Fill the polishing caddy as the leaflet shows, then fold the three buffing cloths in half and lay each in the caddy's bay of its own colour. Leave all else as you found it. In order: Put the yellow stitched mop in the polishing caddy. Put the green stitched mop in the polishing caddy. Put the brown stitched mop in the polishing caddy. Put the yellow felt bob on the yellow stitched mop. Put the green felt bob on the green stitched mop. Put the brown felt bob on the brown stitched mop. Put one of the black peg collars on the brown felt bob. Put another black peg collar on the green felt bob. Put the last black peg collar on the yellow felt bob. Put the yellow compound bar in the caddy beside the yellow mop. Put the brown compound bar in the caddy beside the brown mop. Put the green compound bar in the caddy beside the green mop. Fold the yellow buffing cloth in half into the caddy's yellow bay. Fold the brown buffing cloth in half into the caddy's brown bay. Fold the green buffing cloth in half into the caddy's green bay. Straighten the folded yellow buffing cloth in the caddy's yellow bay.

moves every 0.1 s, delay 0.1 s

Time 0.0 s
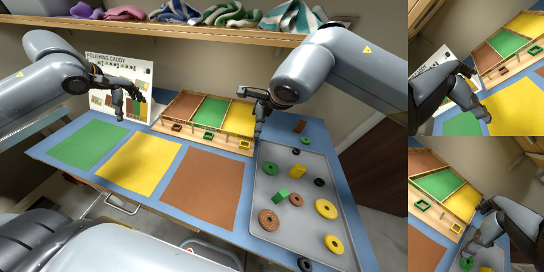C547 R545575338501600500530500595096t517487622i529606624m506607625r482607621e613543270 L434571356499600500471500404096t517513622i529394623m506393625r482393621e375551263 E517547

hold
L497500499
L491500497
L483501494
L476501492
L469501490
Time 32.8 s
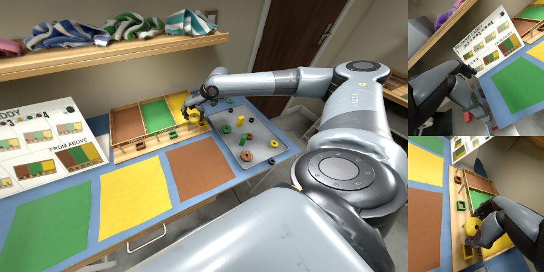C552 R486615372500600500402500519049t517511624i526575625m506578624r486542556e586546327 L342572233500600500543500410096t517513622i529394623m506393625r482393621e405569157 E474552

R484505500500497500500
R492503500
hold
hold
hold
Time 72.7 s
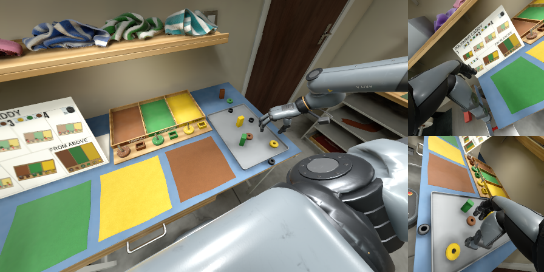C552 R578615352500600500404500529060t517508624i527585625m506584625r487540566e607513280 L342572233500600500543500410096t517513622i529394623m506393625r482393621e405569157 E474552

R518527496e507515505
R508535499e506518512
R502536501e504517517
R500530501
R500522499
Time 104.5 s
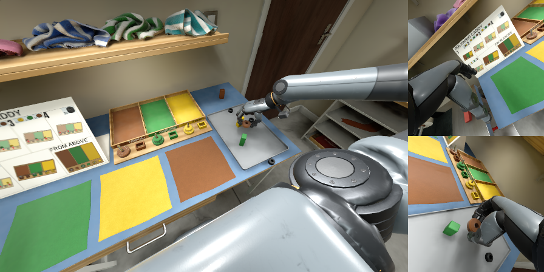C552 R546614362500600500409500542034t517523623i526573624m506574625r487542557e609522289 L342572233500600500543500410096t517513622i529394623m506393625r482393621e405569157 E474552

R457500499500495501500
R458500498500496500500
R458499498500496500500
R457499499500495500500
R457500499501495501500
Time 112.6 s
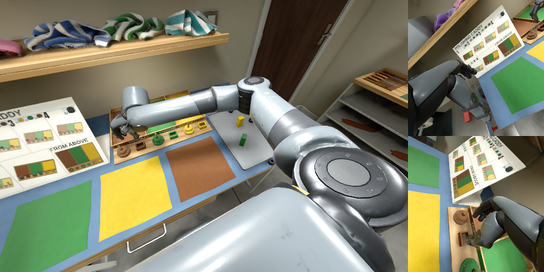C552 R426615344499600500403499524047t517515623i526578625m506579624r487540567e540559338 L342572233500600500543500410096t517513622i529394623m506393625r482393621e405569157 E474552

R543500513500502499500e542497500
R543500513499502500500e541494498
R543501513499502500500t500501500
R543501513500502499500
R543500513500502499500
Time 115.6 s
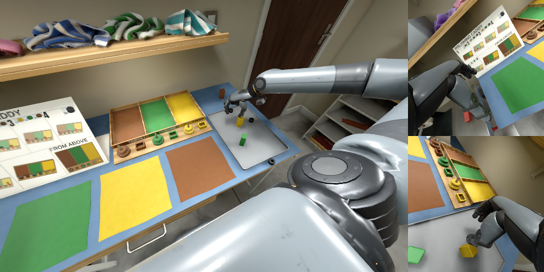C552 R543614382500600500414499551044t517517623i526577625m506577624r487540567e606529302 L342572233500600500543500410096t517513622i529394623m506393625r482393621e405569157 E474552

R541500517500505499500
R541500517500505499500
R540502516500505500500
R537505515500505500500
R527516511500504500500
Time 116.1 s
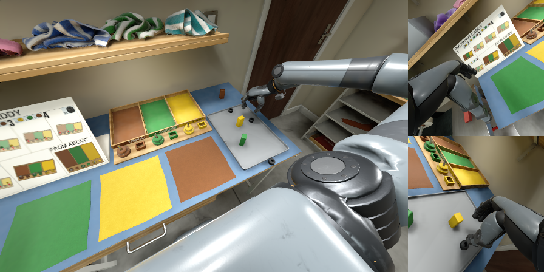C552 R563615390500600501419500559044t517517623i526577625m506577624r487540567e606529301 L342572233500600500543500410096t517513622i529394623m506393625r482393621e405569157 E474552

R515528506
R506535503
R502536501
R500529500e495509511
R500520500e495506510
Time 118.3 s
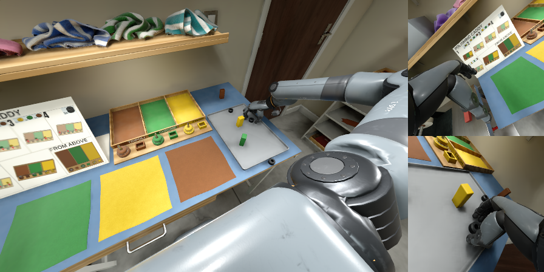C552 R569638392500600500421500561043t517517623i526576625m506577624r487540567e603538309 L342572233500600500543500410096t517513622i529394623m506393625r482393621e405569157 E474552

Ri500495500m500496500
Rt500504500i500495500m500496500
Rt500503500i500495500m500496500
Rt500503500i500495500m500496500
Rt500503500i500495500m500496500
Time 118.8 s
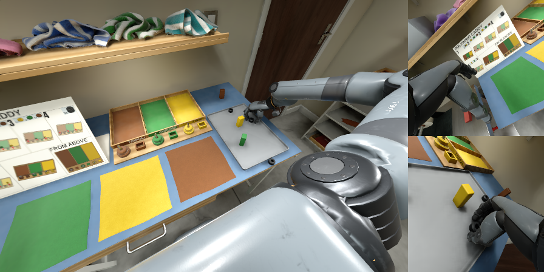C552 R569638392500600500421500561030t517523623i526569625m506570624r487540567e603538309 L342572233500600500543500410096t517513622i529394623m506393625r482393621e405569157 E474552

Rt500503500i500495500m500496500
Rt500504500i500495500m500496500
Rt500504500i500495500m500496500
Rt500499500i500497500m500496500
Rt500503499i500498499m500499500
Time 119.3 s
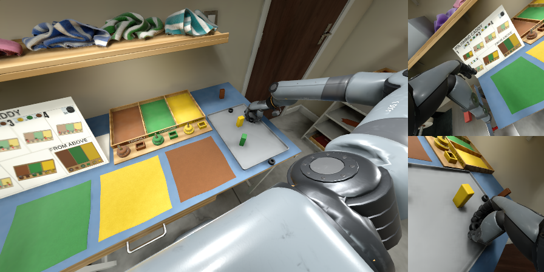C552 R569638392500600500421500561022t517525624i525562625m506565624r487540567e603538309 L342572233500600500543500410096t517513622i529394623m506393625r482393621e405569157 E474552

Rt501510498i500496499m500498499r500500498
Rt501517496i500494498m500496498r500500497
Ri499493498m500494498
Rt501515496i499491497m500492497r500500497
Rr500500497
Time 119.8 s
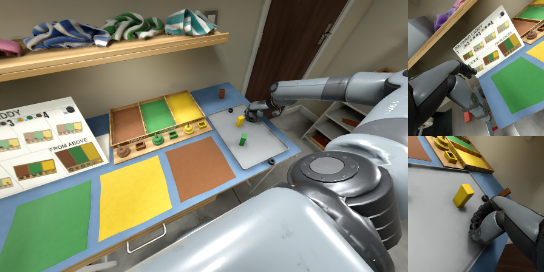C552 R569638392500600500421500561019t517528623i525562625m506565624r487540564e603538309 L342572233500600500543500410096t517513622i529394623m506393625r482393621e405569157 E474552

hold
Rr500500497
hold
R500499500
R500494500r500501498
R500486500
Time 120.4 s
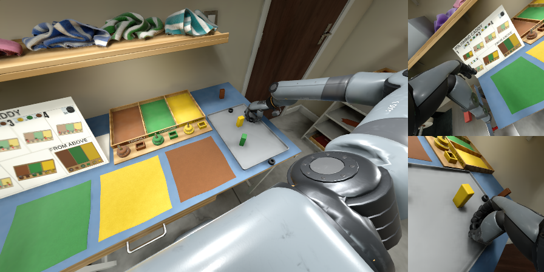C552 R569637391500600500421500561019t517528623i525561624m506565624r487540559e604538308 L342572233500600500543500410096t517513622i529394623m506393625r482393621e405569157 E474552

R500476500
R500467500t502515496r500501498
R498462499
R495462498
R487471495499498500500
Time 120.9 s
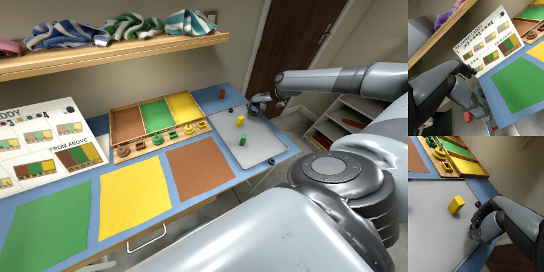C552 R568622391500600501421500561019t517528623i525561624m506565624r487542557e606530302 L342572233500600500543500410096t517513622i529394623m506393625r482393621e405569157 E474552

R477482491499497500500
R467491487500496500500
R461497485500495500500
R459500484500495500500
R459500483500495500500
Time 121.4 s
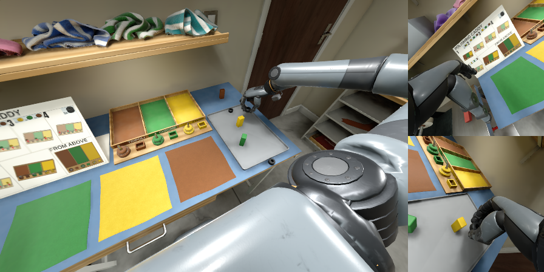C552 R555614386500600500417500556019t517528623i525561624m506565624r487542556e606529301 L342572233500600500543500410096t517513622i529394623m506393625r482393621e405569157 E474552

R459500483500495501500
R459500484500495501500
R459500484500495500500
R459500484500495500500
R459500484500495500500
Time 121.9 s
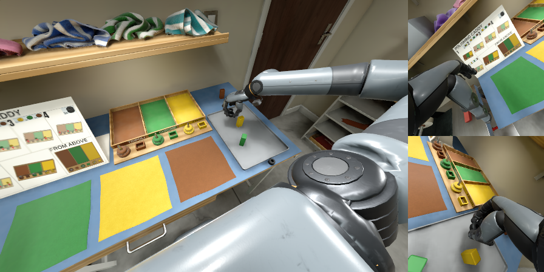C552 R530615376500600500412500547019t517528623i525561624m506565624r487542556e604532305 L342572233500600500543500410096t517513622i529394623m506393625r482393621e405569157 E474552

R459500484500495501500
R459500484500495501500
R459500484500495500500e488508518
R459500486500496500500e487511519
R458499487e486514519
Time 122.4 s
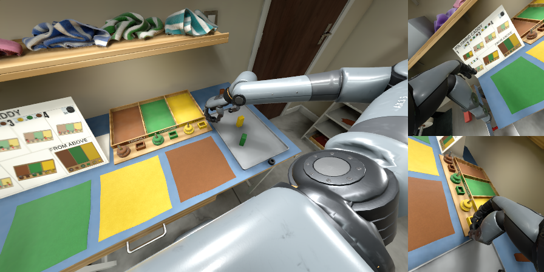C552 R509615369500600500408500539019t517528623i525561624m506565624r487542556e600536312 L342572233500600500543500410096t517513622i529394623m506393625r482393621e405569157 E474552

R459500487
R458500487500499500500
R458500487
R459500488500499500500
R458500488500499501500
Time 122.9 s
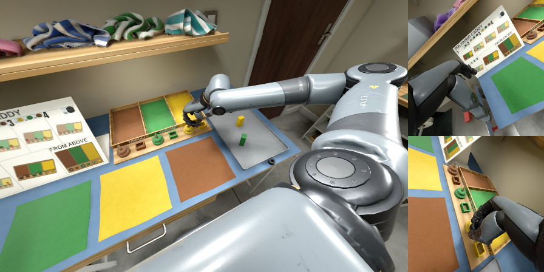C552 R486615362500600500407500537019t517528623i525561624m506565624r487542556e590545323 L342572233500600500543500410096t517513622i529394623m506393625r482393621e405569157 E474552

R458499487
R458499487501499500500e467513518
R458500487501498500500e467510516
R458500488
R458500488
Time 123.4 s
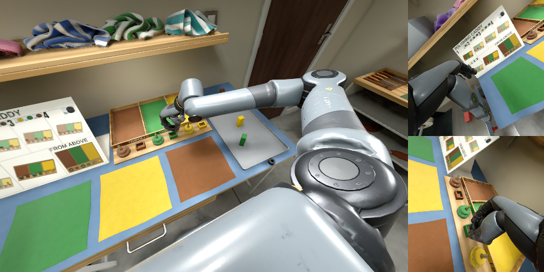C552 R463615355500600500406500535019t517528623i525561624m506565624r487542556e574553333 L342572233500600500543500410096t517513622i529394623m506393625r482393621e405569157 E474552

R458500487500499500500
R458500487
R458500487500499501500
R458500487500498501500
R459499488e460503501
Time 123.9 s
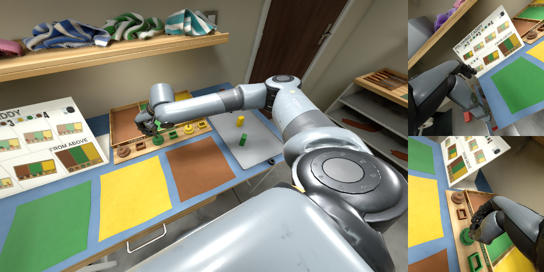C552 R440615348500600500406500533019t517528623i525561624m506565624r487542556e553559338 L342572233500600500543500410096t517513622i529394623m506393625r482393621e405569157 E474552

R458499488i499493498m500492497r500501500e459501499
R458500487500499501500
R459501487
R462501489501499500500
R468503490
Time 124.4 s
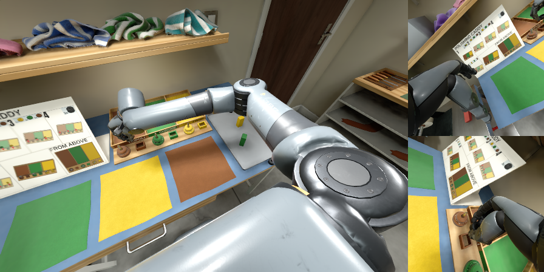C552 R414615341500600499405500531019t517528623i525561625m506565624r486543556e526561336 L342572233500600500543500410096t517513622i529394623m506393625r482393621e405569157 E474552

R477506493
R486507495500500501500
R494505498
hold
hold
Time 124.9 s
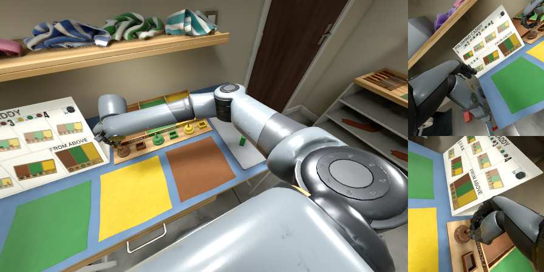C552 R405618338500600500405500530019t517528623i525561625m506565624r486543556e519563333 L342572233500600500543500410096t517513622i529394623m506393625r482393621e405569157 E474552

hold
hold
R500502499
R500503498
R500504499
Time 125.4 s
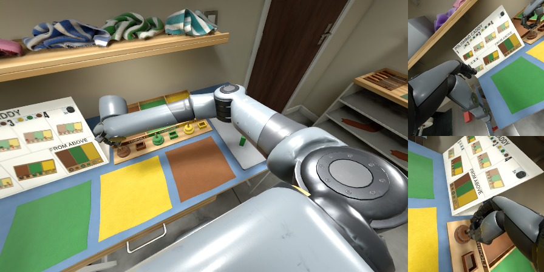C552 R405619338500600500405500530019t517528623i525561625m506565624r486543556e519564333 L342572233500600500543500410096t517513622i529394623m506393625r482393621e405569157 E474552

R500505499
R500506500
R500505500
R501505500
R501505500
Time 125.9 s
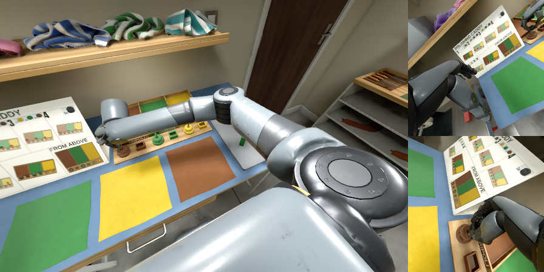C552 R405622338500600500405500530019t517528623i525561625m506565624r486543556e519565333 L342572233500600500543500410096t517513622i529394623m506393625r482393621e405569157 E474552

R500505500
R500505500
R501506500
R501506499e499499500
R500505499
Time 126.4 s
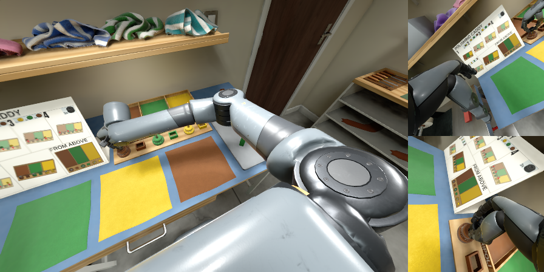C552 R405625338500600500405500530018t517528623i525561625m506565624r486543556e519566332 L342572233500600500543500410096t517513622i529394623m506393625r482393621e406569157 E474552

R500505500
R501506500
R501505500
R500505500
R500505499
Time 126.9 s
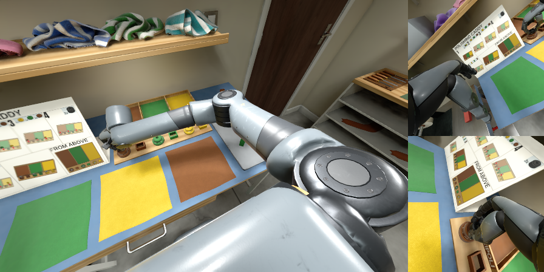C552 R405627338500600500405500530018t517528623i525561625m506565624r486543556e519567332 L342572233500600500543500410096t517513622i529394623m506393625r482393621e406569157 E474552

hold
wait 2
Rt501507498i500496499m500495498
Rt501500500i500499500m500499500
R501499500t500499500i500501500m500501500
Rt500499500i500502500m500502500
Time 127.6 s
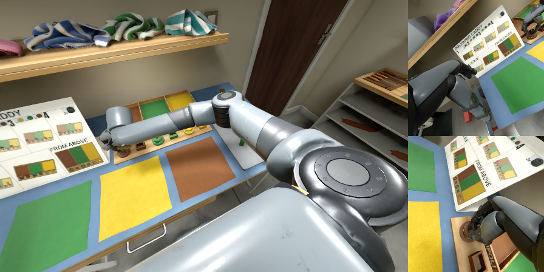C552 R405628338500600500405500530020t517527623i525562625m506566624r486543556e518568332 L342572233500600500543500410096t517513622i529394623m506393625r482393621e406569157 E474552

Rt500498500i500502500m500502500
R500500500t500497500i500503500m500502500
R500499500t500495500i501509500m500506500r500499504
R500495500i501508500m500505500r500497506
R500488500m500503500r500497507
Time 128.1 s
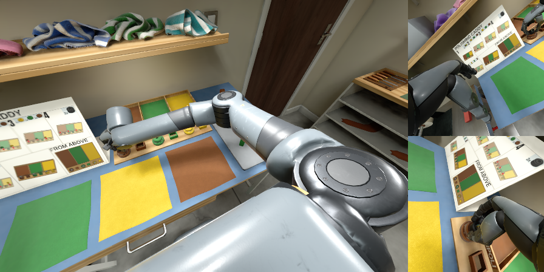C552 R405628338500600500405500530031t517523623i526569625m506571625r487542558e518567332 L342572233500600500543500410096t517513622i529394623m506393625r482393621e405569157 E474552

R500478500r500499505
R502471500r500500504
R513476503500498499500r500500503
R527485505500497500500
R538494507500497500500e538493512
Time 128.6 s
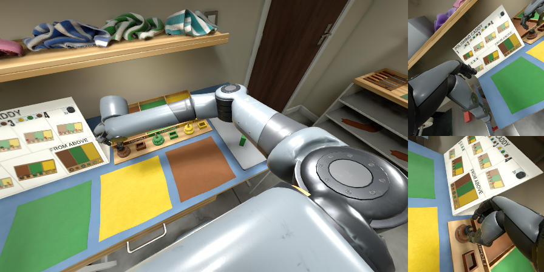C552 R409617339500600500404500529035t517521623i526572625m506573625r487540566e525562336 L342572233500600500543500410096t517513622i529394623m506393625r482393621e406569157 E474552

R543498507500496500500
R543499507500496500500
R543499507499496499500t500499500i500501500m500501500
R542499507499496499500
R542500508500495500500
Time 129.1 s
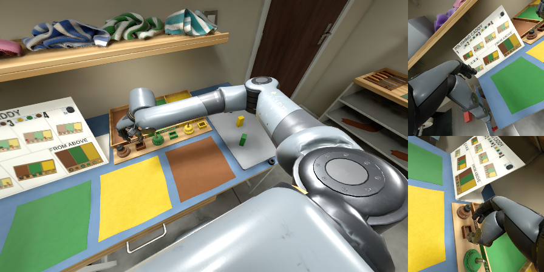C552 R432615342500600500402500522036t517521623i526573625m506573625r487540567e548559339 L342572233500600500543500410096t517513622i529394623m506393625r482393621e405569157 E474552

R543500508500495500500
R543499507500496499500t500499500e539486495
R542499507499496499500
R542499507499496500500i500501500
R542499507500496500500
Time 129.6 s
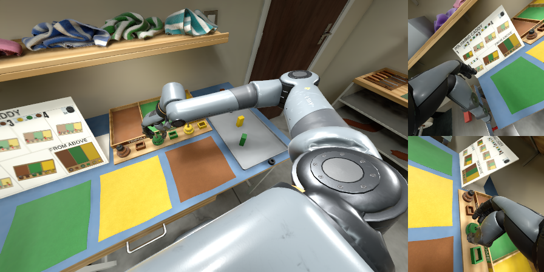C552 R453614345500600500401500515037t517520623i526573625m506574625r487540567e566554336 L342572233500600500543500410096t517513622i529394623m506393625r482393621e405569157 E474552

R543499507500496499500m500501500
R543499508499496499500
R542499508499496499500t500499500
R541499507500496500500
R542499507500496500500i500501500
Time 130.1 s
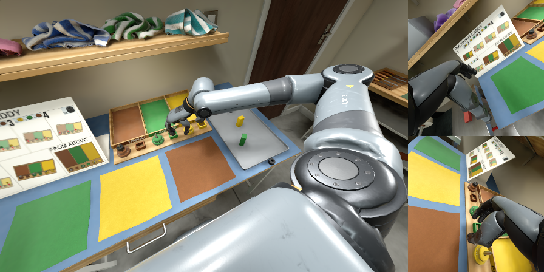C552 R478614350500600500400500506038t517519623i526574625m506575625r487540567e588545325 L342572233500600500543500410096t517513622i529394623m506393625r482393621e405569157 E474552

R542499507500496499500e522480480
R542500507499496499500t500499500m500501500
R542499507499496500500
R542499507500495500500
R542499503500494499500
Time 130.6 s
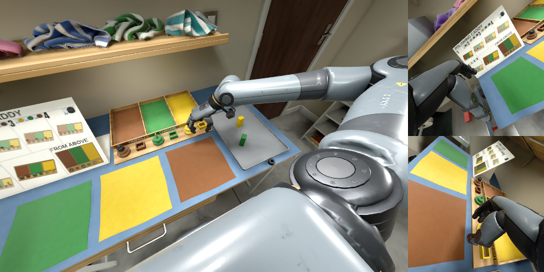C552 R499614353500600500400500500040t517519623i526575625m506575625r487540567e598538316 L342572233500600500543500410096t517513622i529394623m506393625r482393621e406570157 E474552

R542500498500493499500
R541501494500492500500
R541501490499490500500
R541501488499489500500
R541501487500489499500
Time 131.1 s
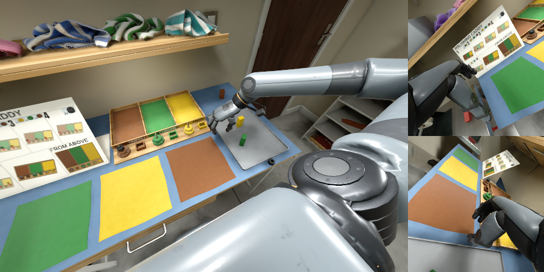C552 R524614351499600500401499484040t517518623i526575625m506575625r487540567e606528301 L342572233500600500543500410096t517513622i529394623m506393625r482393621e405569157 E474552

R541501487500490499500
R541501487500490499500
R541502488499489500500
R541502488499489500500
R541502487500490499500
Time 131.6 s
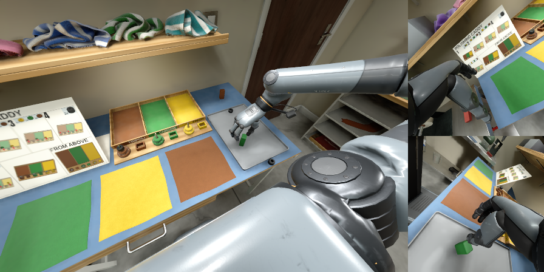C552 R547614343499600500406499465040t517518623i526575625m506575625r487540567e608521291 L342572233500600500543500410096t517513622i529394623m506393625r482393621e405569157 E474552

R540501486500490499500e503494483
R538502482499490500500
R536502479499490500500
R535503477500491499500
R533505476500491499500
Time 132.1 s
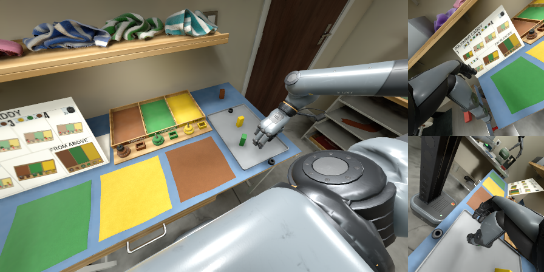C552 R568615334499600500414499448040t517518623i526575625m506575625r487540567e608516281 L342572233500600500543500410096t517513622i529394623m506393625r482393621e405569157 E474552

R526512480500493499500
R517522487499496500500
R509529494499498500500
R504533499
R501528500
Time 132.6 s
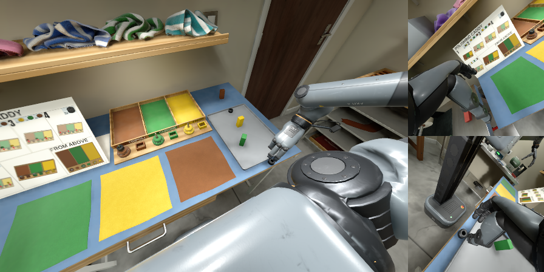C552 R578625326500600500420500441040t517518623i526575625m506575625r487540567e609518283 L342572233500600500543500410096t517513622i529394623m506393625r482393621e405569157 E474552

R500519499
R499509500
R499503500
hold
hold
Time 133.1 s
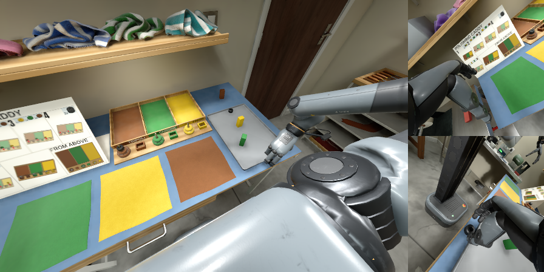C552 R578633326500600500420500441040t517518623i526575625m506575625r487540567e609520287 L342572233500600500543500410096t517513622i529394623m506393625r482393621e405569157 E474552

R500501500
R501502499
R501504499
R501506499
R501507499
R501508500
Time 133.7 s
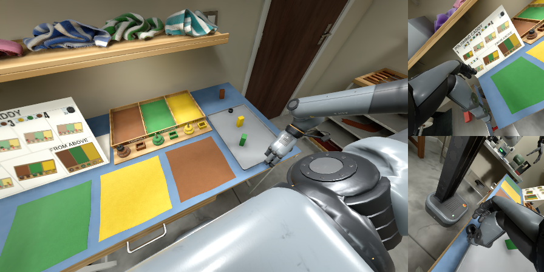C552 R578635325500600500420500441040t517518623i526575625m506575625r487540567e609521288 L342572233500600500543500410096t517513622i529394623m506393625r482393621e405569157 E474552

R500508500
R500506500
R500505500
R500503500
hold
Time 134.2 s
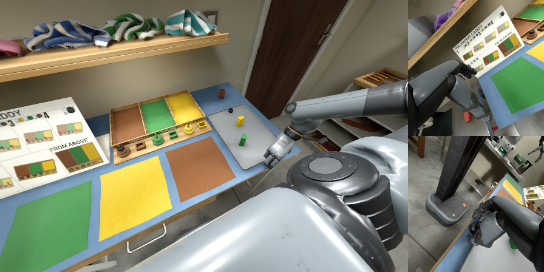C552 R579639325500600500420500441040t517518623i526575625m506575625r487540567e609523290 L342572233500600500543500410096t517513622i529394623m506393625r482393621e405569157 E474552

R500500500
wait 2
Rt500505500i499494500m500495500
hold
Ri499494500m500495500
Rt500504500i499494500m500495500
Ri499494500m500495500
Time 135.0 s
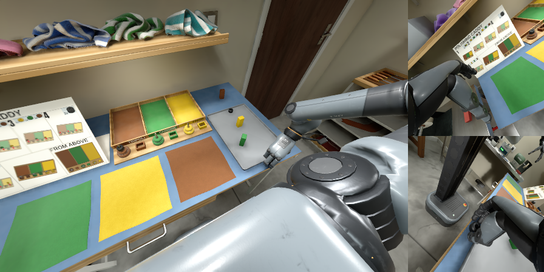C552 R579639325500600500420500441029t517523623i525568625m506569625r487540567e609523290 L342572233500600500543500410096t517513622i529394623m506393625r482393621e405569157 E474552

Rt500503500i499493500m500495500
Rt500504500i499493499m500495500
Rt500501500i499493499m500494499
Rt500503499i500497499m500498499
Rt501510497i500496498m500497498r500500498
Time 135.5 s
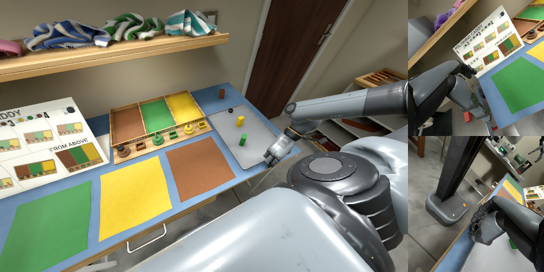C552 R579639325500600500420500441022t516524624i525561625m506564625r487540567e609523290 L342572233500600500543500410096t517513622i529394623m506393625r482393621e405569157 E474552

Rt502517496i500494498m500496498r500500497
Rt502517496m500494498
Ri499492498m500493498r500500497
Ri499491497m500492497r500500497
hold
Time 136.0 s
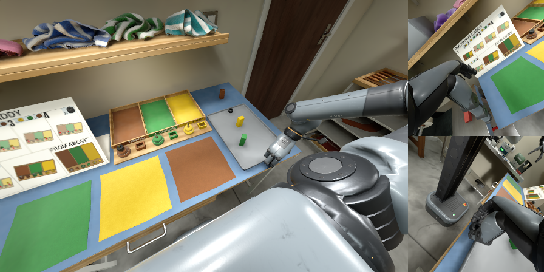C552 R579639325500600500420500441019t517527623i525561625m506565625r487540562e609523290 L342572233500600500543500410096t517513622i529394623m506393625r482393621e405569157 E474552

Rr500500497
hold
R500497500t501510498i500494498m500495498r500501497
R500490500
R500481500r500501498
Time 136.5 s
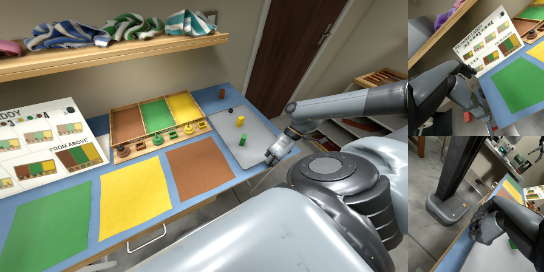C552 R579637325500600500420500441020t517526623i525560625m506564624r487541558e609522289 L342572233500600500543500410096t517513622i529394623m506393625r482393621e405569157 E474552

R500472499r500501499
R499465500
R498461500t501512497r500501499
R493464503500501500500t501514497m500494498r500501499
R484474508500504500500t502515496i499493498m500493497
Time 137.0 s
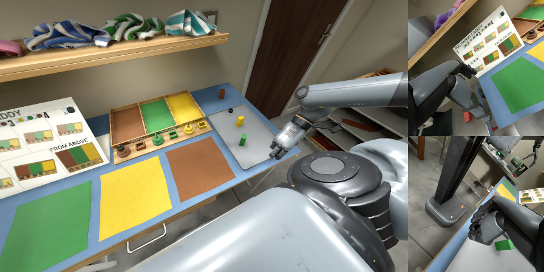C552 R577619326500600500419500441019t516526623i525560624m506564624r486542557e608515278 L342572233500600500543500410096t517513622i529394623m506393625r482393621e405569157 E474552

R474485513499506500500t502516496
R466494517499508500500
R461498518500509500500
R460499518500509500500
R460499519500509501500
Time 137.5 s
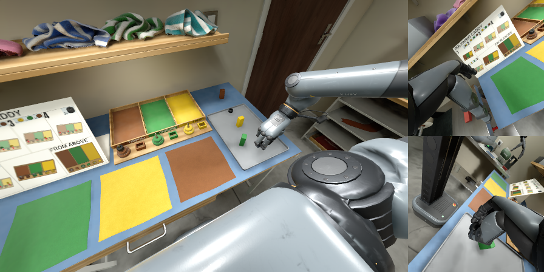C552 R559614334501600499411500454019t516527623i525561625m506564624r486543556e608517284 L342572233500600500543500410096t517513622i529394623m506393625r482393621e405569157 E474552

R461499519501509501500
R461499519501509500500
R460499518500509500500
R460499518500509500500
R460499519501509500500
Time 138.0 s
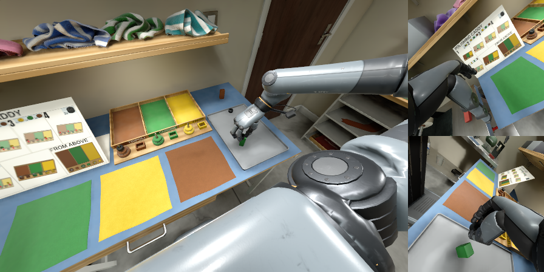C552 R537614345501600499405501469019t516527623i525561625m506564624r486543556e607524296 L342572233500600500543500410096t517513622i529394623m506393625r482393621e405569157 E474552

R461499519501509501500
R461499518501510501500
R460500514501509500500
R458500509501507500500
R457500505501506500500
